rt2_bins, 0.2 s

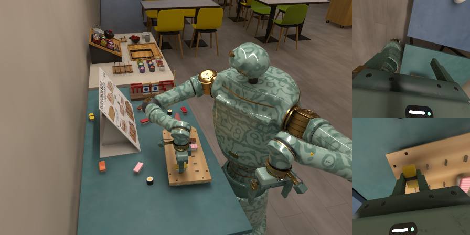R 424 -103 853, -2 0 -100, -60 -80 1, 28. L 439 304 1031, 0 0 -100, 87 -50 0, 110. Base. Camera 1033 485 1713, -57 -59 -57, -72 69 1

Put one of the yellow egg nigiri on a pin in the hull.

0 129 129 124 128 128 128 204 128 128 128 128 128 128 0 128 128 128
